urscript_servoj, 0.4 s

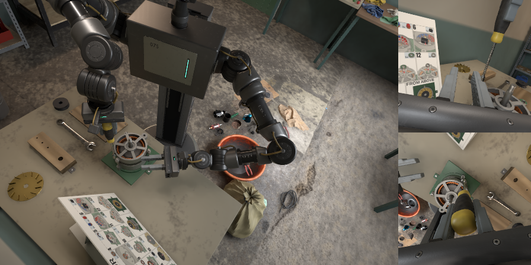R joints 139 4 -128 100 -50 44 -24, 495 -73 311, -1 -1 -100, 48 -88 0, 29. L joints 72 47 -110 120 27 -3 -117, 510 57 196, 43 -90 1, -90 -43 0, 24. Torso joints 725. Base. Camera 858 215 973, -58 -1 -81, -27 95 18
servoj([2.4304, 0.0686, -2.2259, 1.7369, -0.8653, 0.7645, -0.4214]) # right
rq_move(188) # right
servoj([1.2500, 0.8283, -1.9245, 2.0897, 0.4628, -0.0561, -2.0477]) # left
rq_move(199) # left
set_torso([0.725])
set_base([0.000, 0.000, 0.0000])

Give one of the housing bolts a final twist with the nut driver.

servoj([2.4146, 0.0638, -2.2133, 1.7491, -0.8643, 0.7427, -0.3879]) # right
rq_move(255) # right
